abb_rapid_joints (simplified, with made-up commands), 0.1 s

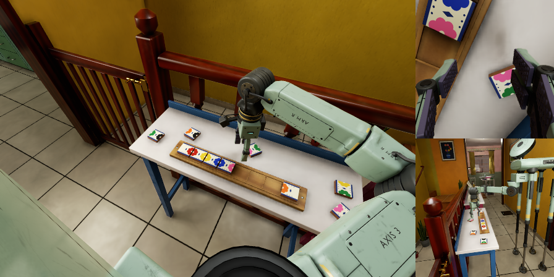R joints 37 90 -83 116 -86 96 -43, 637 154 64, 0 0 -100, 85 52 0, 65. Torso joints 567. Base. Camera 223 41 570, 57 35 -74, 52 -85 0
MoveAbsJ [37.2,90.5,-82.7,115.9,-86.5,96.4,-42.6], v10, fine, tool0;
g_MoveTo 64.8;
Set_torso [567.3];
Set_base [0.0,0.0,0.0];

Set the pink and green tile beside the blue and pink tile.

MoveAbsJ [37.4,90.0,-83.5,108.9,-88.0,96.1,-67.6], v300, fine, tool0;
